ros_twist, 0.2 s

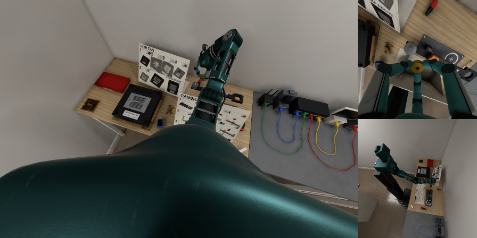R 631 -45 1146, 1 5 -100, -22 -97 -5, 23, tips 0 -20 152, 18 10 152, -15 9 153. Base. Camera 89 10 1691, 40 7 -91, 17 -99 0

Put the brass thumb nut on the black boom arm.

twist: {linear: {x: 0.044, y: 0.093, z: -0.062}, angular: {x: -0.11, y: 0.00, z: 0.95}}
gripper: {position: 0.008}
thumb: {thumb_x: 0.000, thumb_y: 0.000, thumb_z: 0.000}
index: {index_x: 0.000, index_y: 0.000, index_z: 0.000}
middle: {middle_x: 0.000, middle_y: 0.000, middle_z: 0.000}
cmd_vel: {linear: {x: 0.000, y: 0.000}, angular: {z: 0.00}}
